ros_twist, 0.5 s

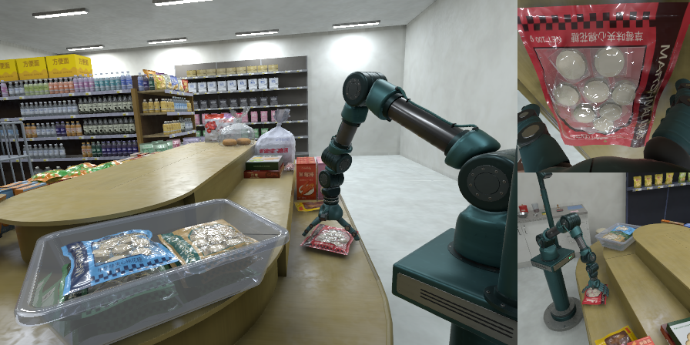R 568 -89 21, 0 0 -100, 91 42 0, 126, tips 0 -102 125, 35 101 130, 12 101 129, -12 103 129, -35 101 130. Camera -166 800 534, 79 -58 -20, -60 -80 -4

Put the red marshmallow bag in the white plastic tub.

twist: {linear: {x: -0.002, y: 0.003, z: -0.024}, angular: {x: 0.00, y: 0.00, z: 0.00}}
gripper: {position: 0.126}
thumb: {thumb_x: 0.000, thumb_y: 0.000, thumb_z: 0.000}
index: {index_x: 0.000, index_y: 0.000, index_z: 0.000}
middle: {middle_x: 0.000, middle_y: 0.000, middle_z: 0.000}
ring: {ring_x: 0.000, ring_y: 0.000, ring_z: 0.000}
little: {little_x: 0.000, little_y: 0.000, little_z: 0.000}
